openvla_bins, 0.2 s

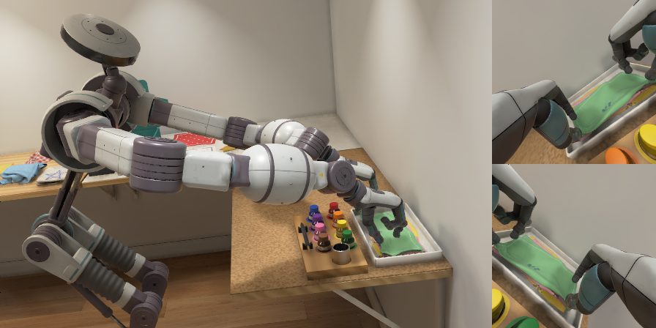R 385 191 1355, 27 90 34, 95 -31 9, 15, tips 21 33 153, 23 83 155, 9 54 92. L 367 124 1544, 26 91 33, -96 22 15, 9, tips 21 -37 153, 23 -79 155, 9 -54 93. Base. Camera 759, -13 -93 -34

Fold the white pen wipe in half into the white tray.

124 111 125 128 127 131 32 128 128 128 128 128 128 128 128 128 124 111 125 127 129 132 18 128 128 128 128 128 128 128 128 128 128 128 128
